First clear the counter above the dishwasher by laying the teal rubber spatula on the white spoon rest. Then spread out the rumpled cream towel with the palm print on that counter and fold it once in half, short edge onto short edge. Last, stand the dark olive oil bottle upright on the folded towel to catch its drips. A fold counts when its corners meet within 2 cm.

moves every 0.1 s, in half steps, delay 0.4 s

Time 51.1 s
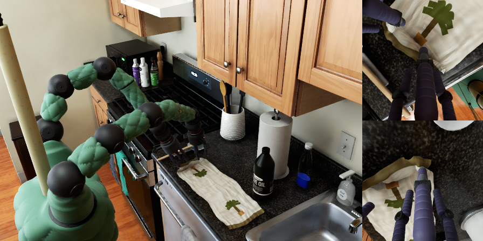C529 R511746592516598510549483585043e460646518 L487746579541591510524500403043e410620579

R559490379494528500500 L547492374489528502500
R556490385494528500500 L545492381490526501500
R554490389494526500500 L545492384490526501500
R557492386494526500500 L546492383490526501500
R560492384496524498500 L549494380489526499500
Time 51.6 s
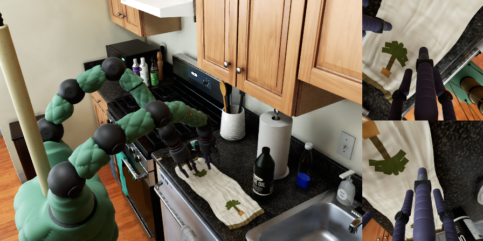C529 R525744567517599504565486575043e468638504 L498744554539592495505492400043e422618570

R566496384496522498500 L555496378487524498500
R570496386497520497500 L561498381488520495500
R574498390499516498500 L567498386488516492500
R577498390500514497500 L573500389488514492500
R578500392500512497500 L575500392486512491500
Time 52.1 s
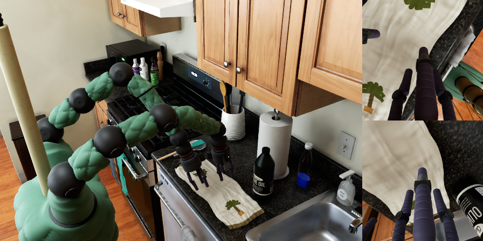C529 R537743542517599497578488561043e474636491 L509743529536592481486485402043e432621558

R577502396499510496500 L574502396486512491500
R570502404499510496500 L568502404489510491500
R559500419499508496500 L557500419491510492500
R544498441 L541498440493506492500
R527498461499504498500 L525496462495504494500
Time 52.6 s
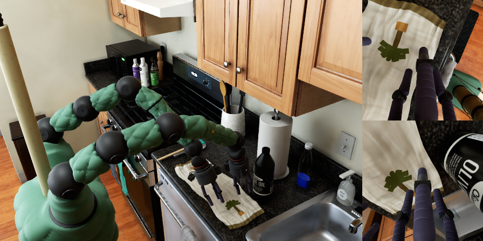C529 R554743518518598495585487551043e480638479 L524744504536588469473478406043e439631544

R513496481 L513496481
hold
hold
hold
hold
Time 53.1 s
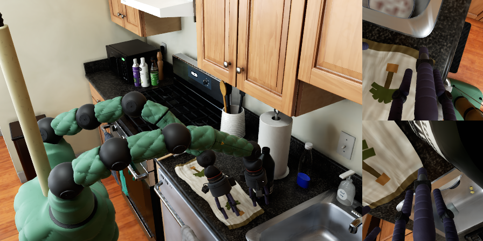C529 R566744502519598494587486547043e484644472 L536744487538584462466474409043e444642534

hold
L497496503
L498496504
hold
hold
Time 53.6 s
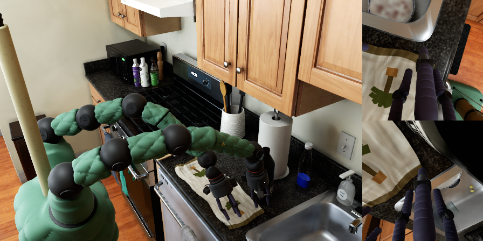C529 R567744501519598493588486546043e484644472 L536744486539584461466474410043e444643533

hold
R496502498499500498500 L497502500497502500500
R494508500496502495500 L497508500
R493522501492502494500 L497518500496502498500
R493530504489504491500 L498526501495502497500
